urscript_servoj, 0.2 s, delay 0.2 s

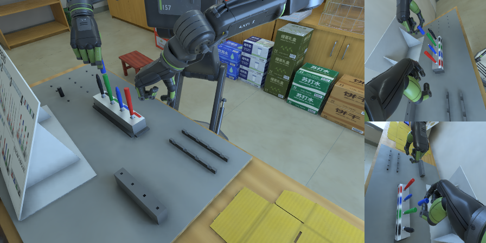R joints 106 53 -100 121 75 -57 41, 456 -124 1021, 2 1 -100, 83 56 2, 3, tips 17 33 107, 19 58 108, 7 44 66, -10 42 58, -21 40 53. L joints 101 33 -106 80 131 -57 -54, 521 80 985, -1 0 -100, -2 100 0, 10, tips 17 -29 107, 18 -65 108, 7 -44 74, -10 -40 66, -22 -39 60. Torso joints 412. Base. Camera 981 315 1361, -71 -26 -66, -32 95 -3
servoj([1.8481, 0.9206, -1.7422, 2.1173, 1.3142, -0.9879, 0.7194]) # right
rq_move(246) # right
set_thumb([0.017, 0.033, 0.107]) # right
set_index([0.019, 0.058, 0.108]) # right
set_middle([0.007, 0.044, 0.066]) # right
set_ring([-0.010, 0.042, 0.058]) # right
set_little([-0.021, 0.040, 0.053]) # right
servoj([1.7667, 0.5769, -1.8520, 1.3966, 2.2844, -1.0004, -0.9503]) # left
rq_move(229) # left
set_thumb([0.017, -0.029, 0.107]) # left
set_index([0.018, -0.065, 0.108]) # left
set_middle([0.007, -0.044, 0.074]) # left
set_ring([-0.010, -0.040, 0.066]) # left
set_little([-0.022, -0.039, 0.060]) # left
set_torso([0.412])
set_base([0.000, 0.000, 0.0000])

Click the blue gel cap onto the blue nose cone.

servoj([1.8032, 0.7817, -1.7752, 2.0719, 1.1951, -0.9503, 0.8592]) # right
rq_move(255) # right
set_thumb([0.017, 0.037, 0.104]) # right
set_index([0.019, 0.051, 0.104]) # right
set_middle([0.007, 0.045, 0.063]) # right
set_ring([-0.011, 0.043, 0.056]) # right
set_little([-0.021, 0.041, 0.051]) # right
servoj([1.7689, 0.5785, -1.8517, 1.3999, 2.2844, -1.0001, -0.9480]) # left
set_middle([0.007, -0.044, 0.075]) # left
set_little([-0.021, -0.039, 0.059]) # left
set_base([0.000, 0.000, 0.0001])
